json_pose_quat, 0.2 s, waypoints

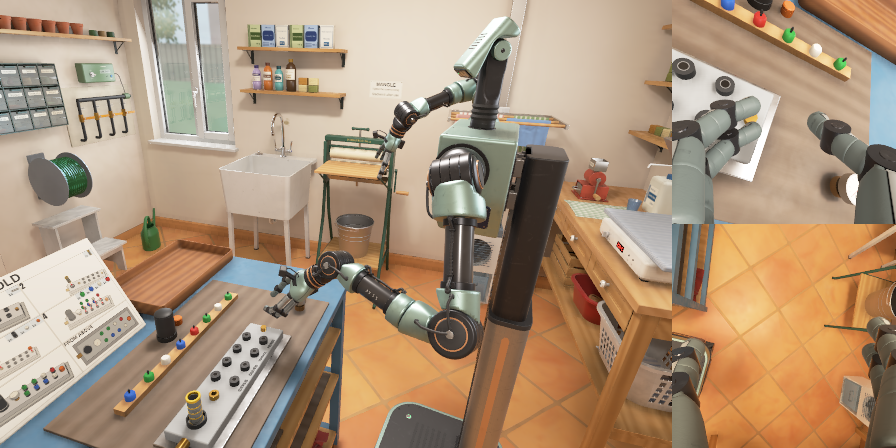R 431 -368 365, 41 -15 -90, 32 -90 30, 126, tips 0 -75 146, 12 74 147, -12 74 147. L 487 333 132, 76 7 -65, 36 -88 32, 37, tips 0 28 146, 12 -27 147, -12 -26 147. Base. Camera -21 1080 745, 37 -84 -39, -91 -41 3
{"right": {"position": [0.431, -0.368, 0.365], "rotation": [0.116, 0.956, 0.192, 0.190], "gripper": 0.126, "thumb": [0.000, -0.075, 0.146], "index": [0.012, 0.074, 0.147], "middle": [-0.012, 0.074, 0.147]}, "left": {"position": [0.487, 0.333, 0.132], "rotation": [0.071, 0.876, 0.238, 0.414], "gripper": 0.037, "thumb": [0.000, 0.028, 0.146], "index": [0.012, -0.027, 0.147], "middle": [-0.012, -0.026, 0.147]}, "base": [0.000, 0.000, 0.000]}

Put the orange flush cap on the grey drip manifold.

{"right": {"position": [0.433, -0.368, 0.364], "rotation": [0.115, 0.956, 0.192, 0.191]}, "left": {"position": [0.488, 0.333, 0.131], "middle": [-0.012, -0.027, 0.147]}, "base": [0.028, 0.031, -0.112]}
